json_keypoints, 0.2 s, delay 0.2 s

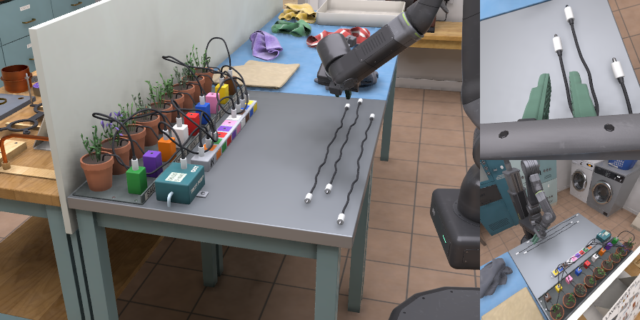R 402 -299 80, -17 -68 -72, -94 34 -9, 20. Base. Camera 535 1300 640, 9 -90 -43, -100 -9 -3
{"arm": {"points": [423.1, -218.1, 166.3, 421.3, -306.1, 82.3, 383.4, -292.5, 78.5]}, "base": [0.0, 0.0, 0.000]}

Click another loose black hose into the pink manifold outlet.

{"arm": {"points": [414.6, -251.5, 125.5, 411.9, -345.3, 47.9, 372.7, -335.4, 47.9]}, "base": [0.0, 0.1, 0.000]}
